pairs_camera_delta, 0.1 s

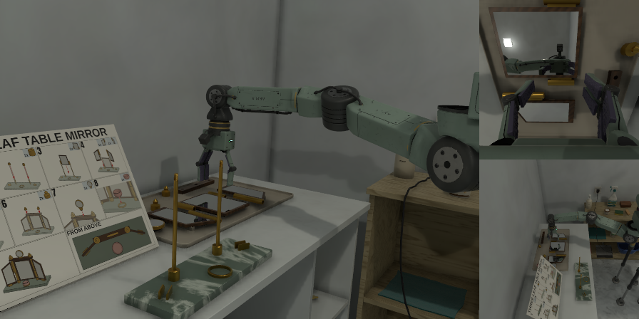R -70 58 1432, -6 98 17, -84 -14 52, 86. Base. Camera 428, 5 -98 -21

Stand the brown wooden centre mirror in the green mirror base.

position x=+0 y=+1 z=+12 rotation rx=+2.2 ry=-0.1 rz=-0.9 | base forward=+0 left=+0 turn_left=+0.0
